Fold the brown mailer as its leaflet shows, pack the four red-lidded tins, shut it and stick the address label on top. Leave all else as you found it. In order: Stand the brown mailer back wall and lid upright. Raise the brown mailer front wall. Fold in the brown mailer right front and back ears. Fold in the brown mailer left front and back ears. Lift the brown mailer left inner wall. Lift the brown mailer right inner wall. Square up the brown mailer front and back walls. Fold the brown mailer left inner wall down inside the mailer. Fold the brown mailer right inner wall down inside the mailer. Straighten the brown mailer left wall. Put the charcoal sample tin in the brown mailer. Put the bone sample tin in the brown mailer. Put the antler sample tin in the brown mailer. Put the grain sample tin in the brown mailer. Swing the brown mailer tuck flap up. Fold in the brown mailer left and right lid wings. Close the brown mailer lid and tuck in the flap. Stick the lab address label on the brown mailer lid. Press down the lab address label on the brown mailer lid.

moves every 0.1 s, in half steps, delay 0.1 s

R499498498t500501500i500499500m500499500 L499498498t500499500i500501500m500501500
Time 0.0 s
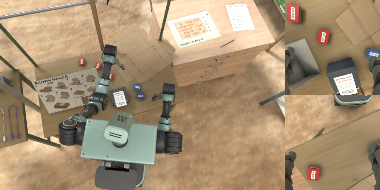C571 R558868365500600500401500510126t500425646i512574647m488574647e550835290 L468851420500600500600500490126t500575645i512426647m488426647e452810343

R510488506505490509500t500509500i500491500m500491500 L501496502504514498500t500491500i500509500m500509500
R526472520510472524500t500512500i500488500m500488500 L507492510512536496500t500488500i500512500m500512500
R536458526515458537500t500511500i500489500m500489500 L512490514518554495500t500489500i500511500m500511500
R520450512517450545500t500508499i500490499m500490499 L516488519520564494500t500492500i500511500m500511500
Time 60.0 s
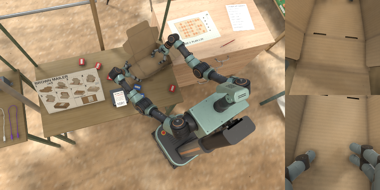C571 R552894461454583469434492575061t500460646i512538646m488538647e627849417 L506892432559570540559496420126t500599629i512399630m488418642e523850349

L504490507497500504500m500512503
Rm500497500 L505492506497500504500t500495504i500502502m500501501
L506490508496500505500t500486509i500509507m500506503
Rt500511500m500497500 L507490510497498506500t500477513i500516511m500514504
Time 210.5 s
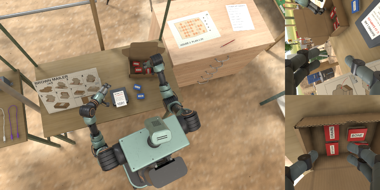C571 R539868432494596527400495495051t500465645i512533647m488534647e572853354 L463837375542549576471587460044t500531645i512470647m488470646e456864277

B502479440
B502477435
B501479439
B501483449
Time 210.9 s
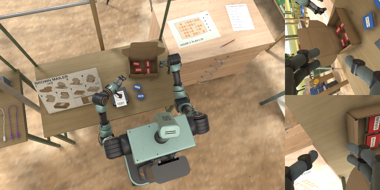C571 R572869434497596527401494511051t500465645i512533647m488534647e588853352 L488837390553550569465587464044t500531645i512470647m488470646e464864291

B501489465
B501496486
hold
hold
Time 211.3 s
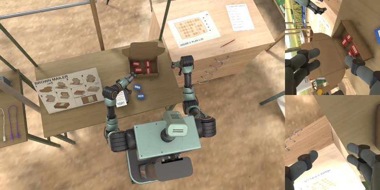C571 R590869432499596527402494519051t500465645i512533647m488534647e601853348 L502837395558550564462587468044t500531645i512470647m488470646e470864300

hold
hold
hold
hold
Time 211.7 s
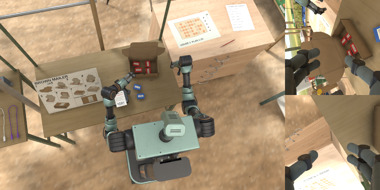C571 R588869432499596527402494519051t500465645i512533647m488534647e601853349 L501837394558549564462587468044t500531645i512470647m488470646e470864300

hold
hold
R482480514490518519500t500505500i500495500m500495500 L487528540499520519500t500496500i500504500m500504500
R466464529482536539500 L476558584497542538500t500494499i500505499m500504499
